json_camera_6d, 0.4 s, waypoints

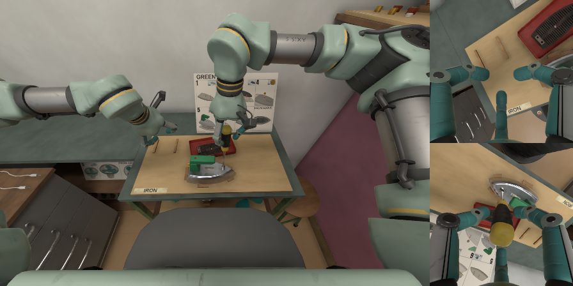R 34 -22 445, 1 67 74, -100 -1 2, 42, tips 0 -29 146, 25 15 146, -25 14 146. L -198 -41 526, 2 22 97, 100 -3 -1, 40, tips 0 28 132, 24 -14 133, -24 -14 133. Base. Camera 561, 0 -67 -75
{"right": {"position": [0.034, -0.022, 0.445], "rotation": [-0.022, 0.744, -0.668, -1.000, -0.013, 0.018], "gripper": 0.042, "thumb": [0.000, -0.029, 0.146], "index": [0.025, 0.015, 0.146], "middle": [-0.025, 0.014, 0.146]}, "left": {"position": [-0.198, -0.041, 0.526], "rotation": [-0.027, -0.974, 0.224, 0.999, -0.030, -0.012], "gripper": 0.040, "thumb": [0.000, 0.028, 0.132], "index": [0.024, -0.014, 0.133], "middle": [-0.024, -0.014, 0.133]}, "base": [0.000, 0.000, 0.000]}

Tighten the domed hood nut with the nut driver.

{"right": {"position": [0.035, -0.024, 0.444], "rotation": [0.552, 0.619, -0.559, -0.834, 0.410, -0.369], "gripper": 0.042, "thumb": [0.000, -0.029, 0.146], "index": [0.025, 0.015, 0.146], "middle": [-0.024, 0.014, 0.146]}, "left": {"position": [-0.198, -0.041, 0.526], "rotation": [-0.028, -0.974, 0.224, 0.999, -0.031, -0.013], "gripper": 0.039, "thumb": [0.000, 0.028, 0.133], "index": [0.024, -0.014, 0.133], "middle": [-0.024, -0.013, 0.133]}, "base": [0.000, 0.000, 0.000]}
